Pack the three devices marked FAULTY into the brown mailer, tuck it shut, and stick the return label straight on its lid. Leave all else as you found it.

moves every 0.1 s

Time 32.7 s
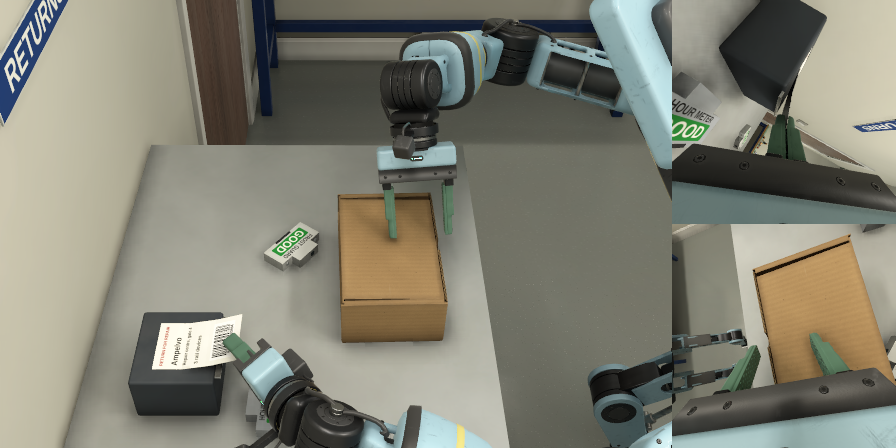C544 R531712464508586450400509499070e571687551 L466708417442519580469405500000e573709360

L500472499
L500467500
L499469501
L499477501
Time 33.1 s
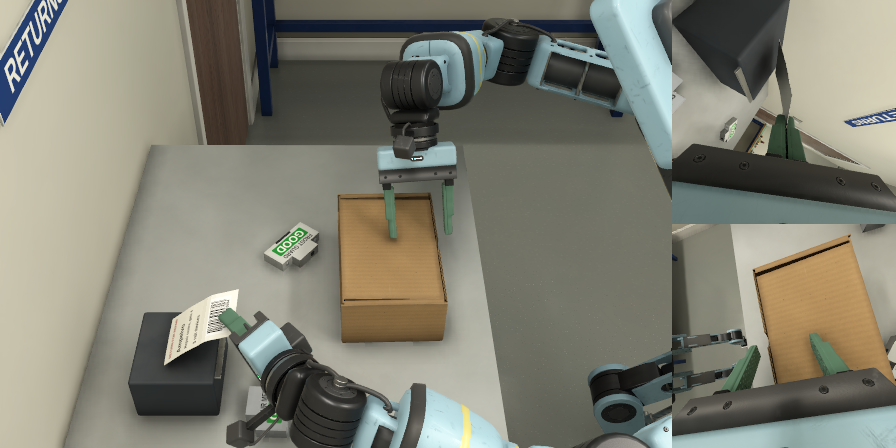C544 R531712464508586450400508499070e571687551 L466696417442519579469405500000e572702360

L500487500
hold
hold
L499501500
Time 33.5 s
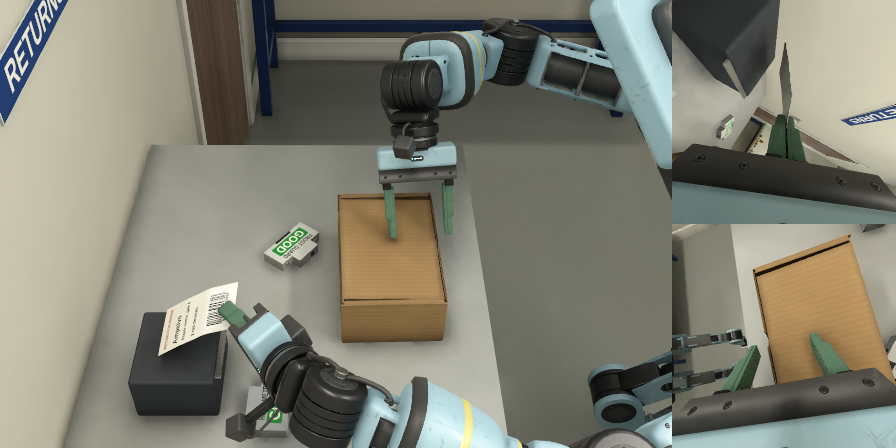C544 R531712464508586450400508499070e571687551 L466694416442519579469405500000e572700360

hold
hold
hold
hold
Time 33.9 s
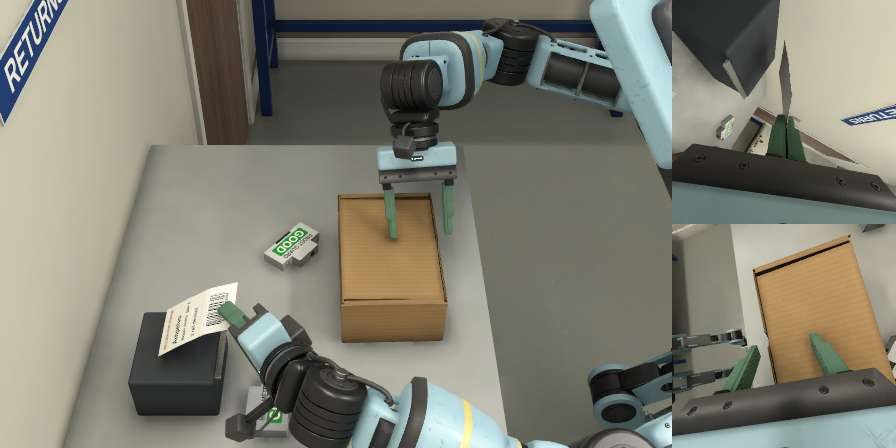C544 R531712464508586450400508499070e571687551 L466694416442519579469405500000e572700360

hold
L499501500
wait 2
L499500500
hold
R500499499 L505499504
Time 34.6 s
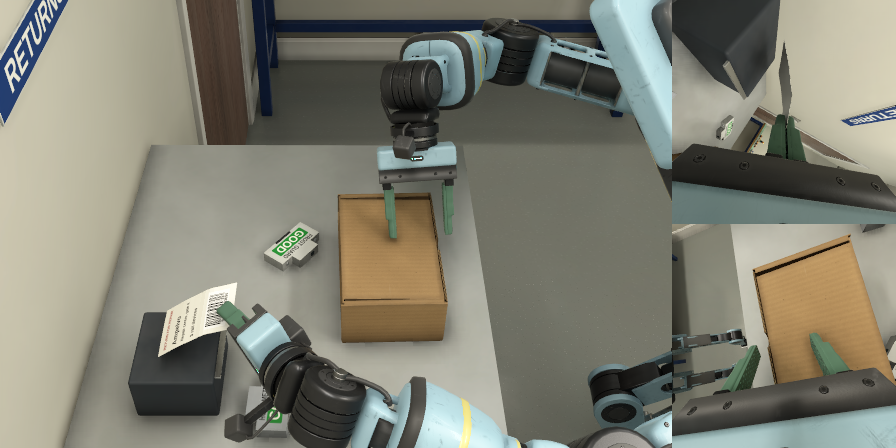C544 R531712464508586450400508499070e571687551 L466694416442519579469405500000e572700360

R500490499 L514498511
R493481504502499499500 L525496518500499500500
R480477512504499502500 L536494526
R468480518507500504460 L544493532
